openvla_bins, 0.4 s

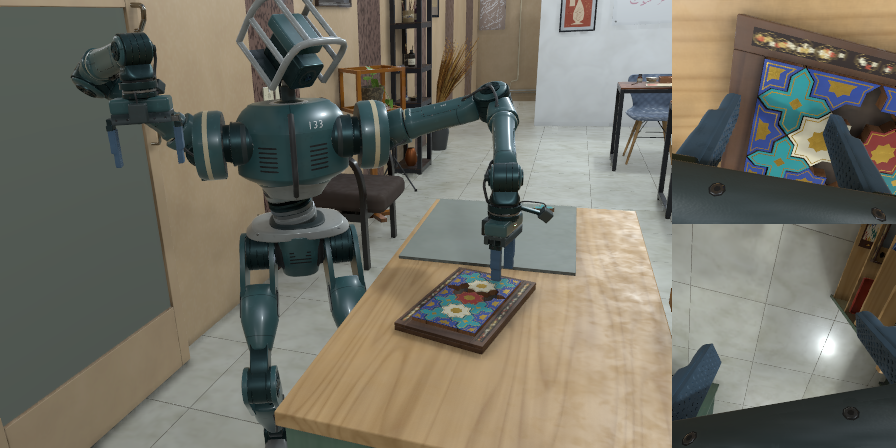R -370 -129 1147, 5 94 32, 99 -8 8, 110. L 369 100 1278, 6 95 31, -58 29 -77, 68. Base. Camera 1384, -5 -94 -32

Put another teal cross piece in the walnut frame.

128 128 128 128 128 128 255 145 94 181 129 134 129 172 128 128 128
